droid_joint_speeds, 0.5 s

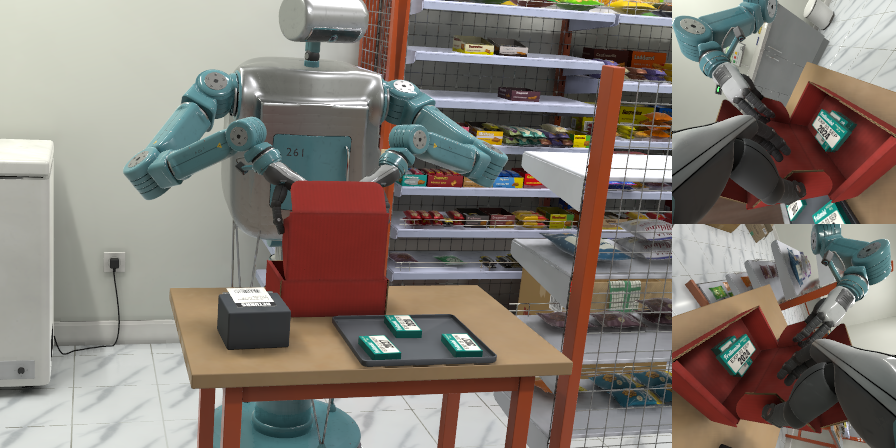R joints 54 36 -40 112 64 -75 -42, 518 -119 980, 44 -3 -90, 7 100 0, 41, tips 16 18 125, 21 74 126, 4 74 125. L joints 71 33 -64 109 61 -63 -26, 518 43 980, 45 3 -89, -7 100 0, 42, tips 15 -17 125, 21 -74 125, 4 -74 125. Torso joints 300. Base. Camera 2354 -548 1462, -93 26 -24, 25 96 7

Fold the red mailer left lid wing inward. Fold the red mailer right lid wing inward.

[0.00, 0.00, 0.00, 0.00, 0.00, 0.00, 0.00, 0.65, -0.003, -0.004, 0.000, 0.000, -0.015, 0.000, 0.001, -0.014, 0.000, 0.00, 0.00, 0.00, 0.00, 0.00, 0.00, 0.00, 0.63, 0.000, 0.001, -0.001, -0.002, 0.013, 0.000, 0.000, 0.007, 0.002, 0.000, 0.000, 0.000, 0.000]
